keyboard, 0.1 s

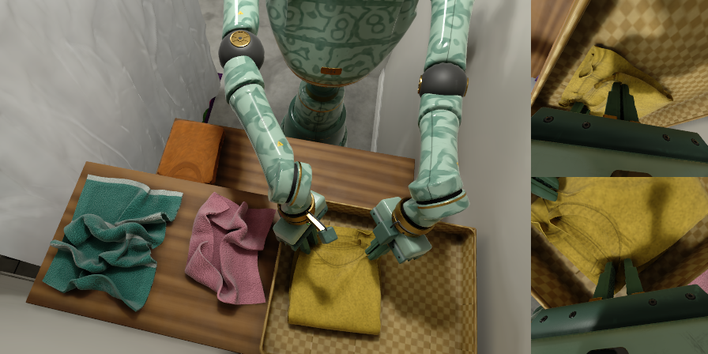R 73 766 153, 23 92 -32, -63 -11 -77, 17. L 202 743 129, -30 91 -28, 34 -18 -92, 2. Base. Camera 1202, -2 93 37, 100 3 0

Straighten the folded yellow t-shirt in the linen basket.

R> k1 x5 L> x2
